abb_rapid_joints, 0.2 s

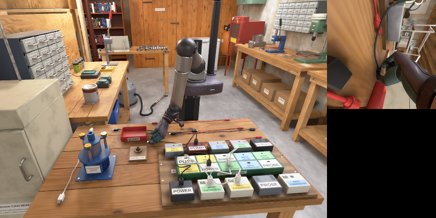R joints 29 63 -11 120 10 -59 -52, 387 -348 14, -8 -76 -65, 100 -9 -1, 4, tips 15 32 124, 16 60 125, 7 43 71, -10 40 63, -21 39 57. Torso joints 773. Base. Camera 1284 -422 670, -88 14 -45, 16 99 -1
MoveAbsJ [29.2,63.3,-10.7,119.8,10.4,-58.7,-51.7], vmax, fine, tool0;
g_MoveTo 4.4;
Set_thumb [14.7,32.3,124.0];
Set_index [15.6,60.0,125.3];
Set_middle [6.8,43.4,70.7];
Set_ring [-9.8,40.4,62.9];
Set_little [-20.9,38.9,56.7];
Set_torso [773.3];
Set_base [0.0,0.0,0.0];

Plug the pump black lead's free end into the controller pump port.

MoveAbsJ [29.2,63.1,-10.7,119.8,10.3,-58.6,-51.7], vmax, fine, tool0;
g_MoveTo 0.0;
Set_thumb [16.1,46.2,119.6];
Set_index [17.8,46.5,120.8];
Set_middle [6.8,43.4,68.0];
Set_ring [-9.8,40.4,60.6];
Set_little [-20.0,39.9,54.3];
Set_base [0.1,-0.1,0.0];
